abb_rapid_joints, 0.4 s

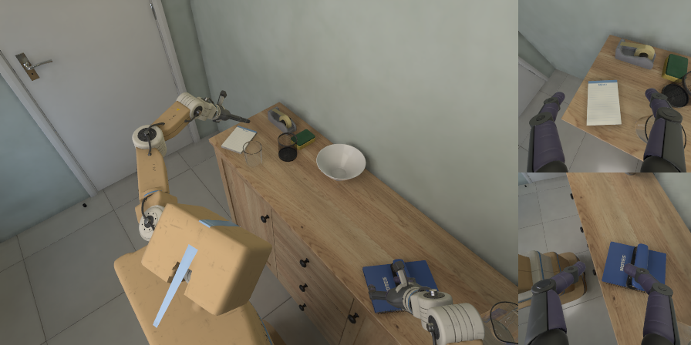R joints 87 44 -61 105 -77 8 173, 447 -149 181, 21 57 -79, 94 -34 0, 58, tips 0 -37 146, 0 37 146. L joints 122 74 -123 61 -45 -1 -167, 511 724 171, 64 30 -70, 42 -91 0, 125, tips 0 71 146, 0 -70 147. Torso joints 435. Camera -1 -316 1131, 33 57 -76, 81 -58 -8
T_ROB_R: MoveAbsJ [86.6,43.7,-61.2,104.8,-77.3,7.8,172.8], vmax, fine, tool0;
T_ROB_R: g_MoveTo 57.8;
T_ROB_R: Set_thumb [0.0,-37.4,146.0];
T_ROB_R: Set_index [0.0,37.0,146.4];
T_ROB_L: MoveAbsJ [121.6,74.1,-122.7,61.4,-45.3,-1.0,-166.5], vmax, fine, tool0;
T_ROB_L: g_MoveTo 124.7;
T_ROB_L: Set_thumb [0.0,70.9,146.4];
T_ROB_L: Set_index [0.0,-70.3,146.9];
Set_torso [435.0];

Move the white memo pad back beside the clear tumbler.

T_ROB_R: MoveAbsJ [86.6,43.6,-61.3,104.7,-77.3,7.7,172.8], vmax, fine, tool0;
T_ROB_R: g_MoveTo 58.2;
T_ROB_R: Set_thumb [0.0,-38.1,146.0];
T_ROB_R: Set_index [0.0,37.8,146.4];
T_ROB_L: MoveAbsJ [130.7,81.9,-119.5,76.3,-56.3,-10.5,-165.1], vmax, fine, tool0;
T_ROB_L: g_MoveTo 124.0;
T_ROB_L: Set_thumb [0.0,70.2,146.4];
T_ROB_L: Set_index [0.0,-70.4,147.0];
